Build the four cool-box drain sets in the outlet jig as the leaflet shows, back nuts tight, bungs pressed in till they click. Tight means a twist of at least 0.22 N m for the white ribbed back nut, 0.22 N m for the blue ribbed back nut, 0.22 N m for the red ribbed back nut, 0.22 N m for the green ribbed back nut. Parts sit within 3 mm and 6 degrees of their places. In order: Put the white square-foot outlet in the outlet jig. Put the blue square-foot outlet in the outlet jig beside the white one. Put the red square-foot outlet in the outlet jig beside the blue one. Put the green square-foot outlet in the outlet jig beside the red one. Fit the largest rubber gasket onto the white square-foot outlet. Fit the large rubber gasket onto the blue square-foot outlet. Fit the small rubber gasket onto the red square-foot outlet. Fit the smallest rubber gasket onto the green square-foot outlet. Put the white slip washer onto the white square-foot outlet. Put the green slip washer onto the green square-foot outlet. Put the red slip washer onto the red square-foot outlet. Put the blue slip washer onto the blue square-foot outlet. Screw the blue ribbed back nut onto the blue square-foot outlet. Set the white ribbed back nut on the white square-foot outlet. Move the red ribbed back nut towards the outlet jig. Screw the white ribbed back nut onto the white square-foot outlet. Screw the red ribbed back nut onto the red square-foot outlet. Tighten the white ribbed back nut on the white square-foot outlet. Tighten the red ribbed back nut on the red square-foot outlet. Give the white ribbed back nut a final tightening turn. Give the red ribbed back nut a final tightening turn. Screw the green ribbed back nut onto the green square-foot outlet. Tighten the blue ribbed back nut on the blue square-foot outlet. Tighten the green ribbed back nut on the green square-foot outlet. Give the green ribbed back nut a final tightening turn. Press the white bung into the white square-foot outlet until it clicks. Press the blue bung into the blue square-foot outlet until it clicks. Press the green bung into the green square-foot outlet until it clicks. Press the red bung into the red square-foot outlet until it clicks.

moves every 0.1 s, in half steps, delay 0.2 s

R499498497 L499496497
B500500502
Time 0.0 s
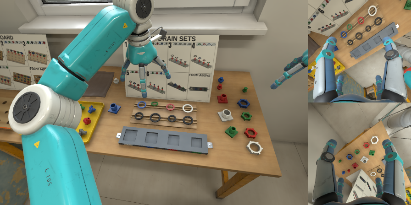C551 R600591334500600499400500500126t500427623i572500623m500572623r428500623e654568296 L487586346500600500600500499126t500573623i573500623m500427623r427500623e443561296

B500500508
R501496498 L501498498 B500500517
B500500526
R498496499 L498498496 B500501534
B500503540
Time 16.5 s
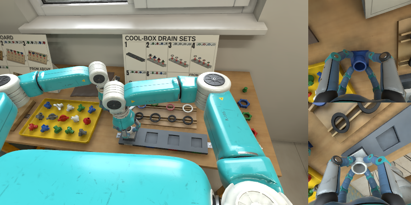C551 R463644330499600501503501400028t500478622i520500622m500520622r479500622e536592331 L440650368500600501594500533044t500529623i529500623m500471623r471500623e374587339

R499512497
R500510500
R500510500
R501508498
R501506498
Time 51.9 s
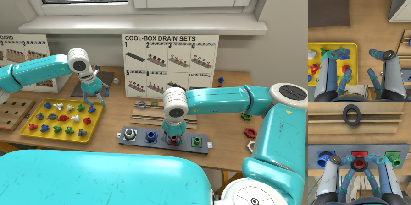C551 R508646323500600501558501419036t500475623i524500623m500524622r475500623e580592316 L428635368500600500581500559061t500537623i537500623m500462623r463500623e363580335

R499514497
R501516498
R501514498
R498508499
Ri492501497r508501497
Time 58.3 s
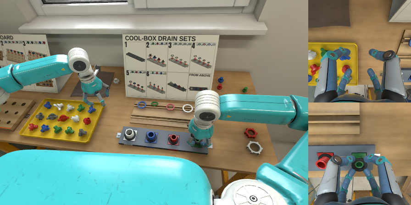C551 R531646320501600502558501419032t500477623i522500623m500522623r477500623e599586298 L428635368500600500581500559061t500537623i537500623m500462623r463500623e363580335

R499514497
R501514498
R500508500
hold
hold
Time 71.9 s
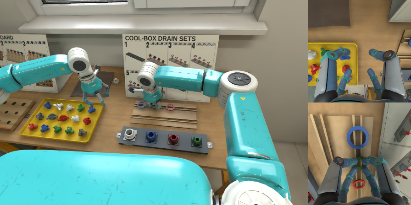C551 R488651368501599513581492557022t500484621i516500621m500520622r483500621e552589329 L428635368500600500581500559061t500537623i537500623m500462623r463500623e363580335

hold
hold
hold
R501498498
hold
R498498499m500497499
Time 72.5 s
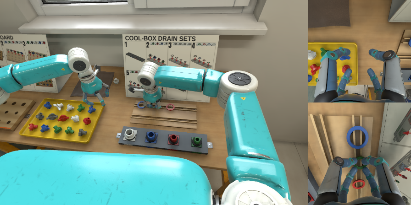C551 R489651369501599513581492557022t500483621i516500621m500519622r483500621e553589329 L428635368500600500581500559061t500537623i537500623m500462623r463500623e363580335

R498498499
hold
R501500498t500498500i502500500m500499499r498500500
R501504498500498500500t500493501i508500501m500505500r493500501
R501504498498498499500t500487502i514500502m500511501r487500502
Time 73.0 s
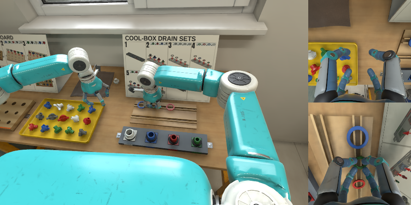C551 R489651369501599513581492557022t500483621i516500621m500519622r483500621e553589329 L428635368500600500581500559061t500537623i537500623m500462623r463500623e363580335

Rt500486502i514500502m500512501r487500502
R499506502491500499500t500485503i512500502m500509501
R498506506477502502500t500494501i506500501
R498506506477504502500t500499500i502500500
R499502502490502501500
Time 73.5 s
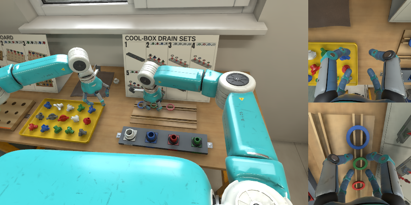C551 R489653369501600504581497558049t500468624i531500623m500530623r470500623e550591330 L428635368500600500581500559061t500537623i537500623m500462623r463500623e363580335

hold
hold
Rt500501500m500499500r501500500
Rt500509500i491500500m500491500r509500500
R498496499500498500500t500502499i497500499m500497499r503500499
Rt500506498i491500497m500491497r509500497
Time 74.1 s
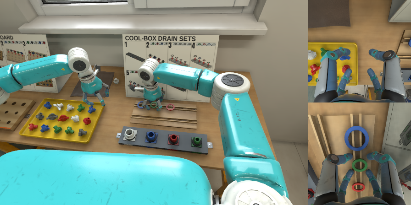C551 R488653369500600500582500557045t500471623i530500623m500530623r470500623e548591330 L428635368500600500581500559061t500537623i537500623m500462623r463500623e363580335

Rt500499500i495500500m500495500r505500500
R500498500t500499501i498500501m500497501r499500501
Rt500498501i499500502m500499502
Rt500500501i501500500m500501500r501500499
R501494498t500504499i495500498m500495498r508500498
R502476497i496500498m500496498r507500498
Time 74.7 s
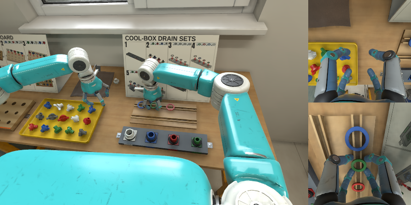C551 R488653369500600499581500558037t500472623i523500623m500523623r473500623e548591330 L428635368500600500581500559061t500537623i537500623m500462623r463500623e363580335

R505454492t500504499i496500499m500496499r507500499
R524444470
R545446446i496500499m500497499r505500498
R565460426t500503499i495500499m500496499r506500498
R577478412i495500498
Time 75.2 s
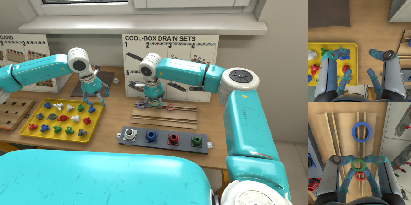C551 R493643363500600500581500558032t500475623i522500622m500520622r477500623e557586329 L428635368500600500581500559061t500537623i537500623m500462623r463500623e363580335

R581488405t500504498i494500497m500495498r507500497
R582492403498500499500i493500497m500494497r508500497
R582494403m500494498
R580496407
R573498414
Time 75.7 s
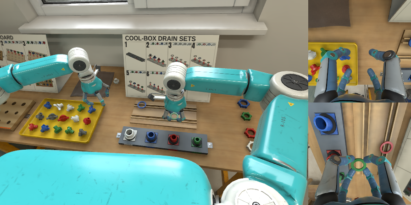C551 R515639338501600500581500558031t500475622i521500622m500520622r477500623e583582315 L428635368500600500581500559061t500537623i537500623m500462623r463500623e363580335

R565500423499500497500
R548506441t500503499i495500498m500496498r507500498
R533512460t500502500i496500499r506500498
R516508479m500497499r505500498
hold
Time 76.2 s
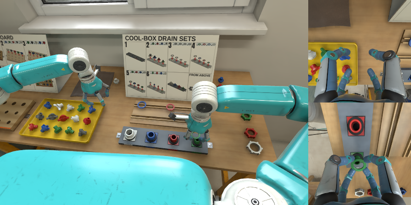C551 R530641320501600500581499558031t500475622i521500622m500520622r477500623e598580299 L428635368500600500581500559061t500537623i537500623m500462623r463500623e363580335

hold
hold
R503508502
R505520503502500501500
R502520501
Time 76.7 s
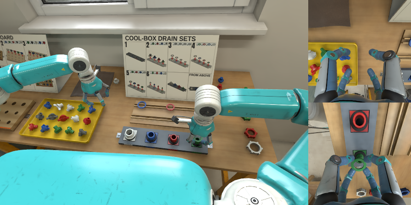C551 R531642320502600500581499558032t500475623i522500622m500520622r477500623e599581298 L428635368500600500581500559061t500537623i537500623m500462623r463500623e363580335

R500512500
R500510500
R501510498
R499510497
R498510499
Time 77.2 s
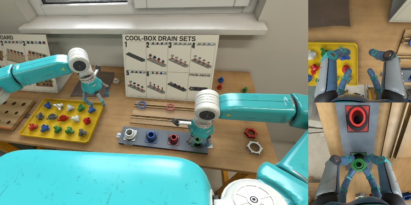C551 R532647320501600500581499558032t500475623i522500622m500520622r477500623e599584298 L428635368500600500581500559061t500537623i537500623m500462623r463500623e363580335

R500510500
R500510500
R499506497
R499500497m501496498
hold
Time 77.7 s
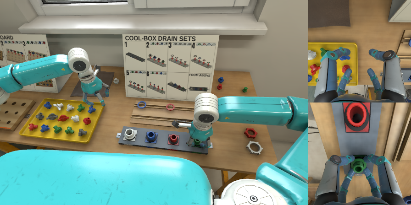C551 R531651320501600500581499558032t500475623i522500622m500520622r477500622e599586298 L428635368500600500581500559061t500537623i537500623m500462623r463500623e363580335

Rt500503499i494500498m501495498r506500498
Rt500502499i495500498m501496499r505500499
Rt500501500i498500500m500499500r502500500
R501498498500498500500t500499500i501500500m500501500r499500500
Rt500498500i503500500m500502500r498500500
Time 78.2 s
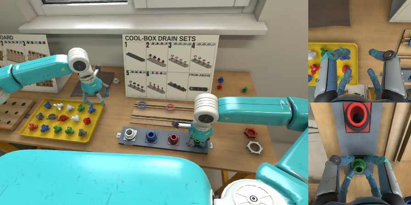C551 R531651320501600500581499558032t500475623i521500622m500520622r477500623e599586298 L428635368500600500581500559061t500537623i537500623m500462623r463500623e363580335

R498494499t500496500i504500500m500503500r497500500
R498482499t500495500i505500500m500504500r496500500
R498466499t500493500i508500500m500510500r493500500
R501452498t500496500i507500500r493500500
R499446502t500497500m500508500e503464499
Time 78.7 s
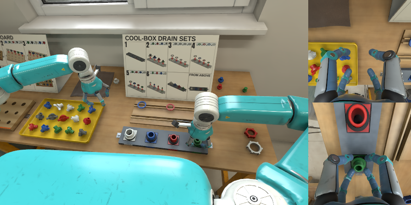C551 R531647320501600500581499559042t500469623i527500622m500525622r472500623e599584298 L428635368500600500581500559061t500537623i537500623m500462623r463500623e363580335

R485456526i503500500m500504500
R469474554i502500501m500502501
R456490581
R447500599501502503500
R442504608
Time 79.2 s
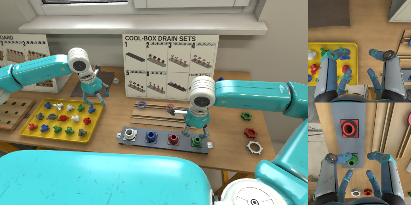C551 R526639331501600500581499559053t500467623i533500623m500533623r467500623e593581306 L428635368500600500581500559061t500537623i537500623m500462623r463500623e363580335

R442506608
R443510602
R451518590
R466526564502502501500
R480530537
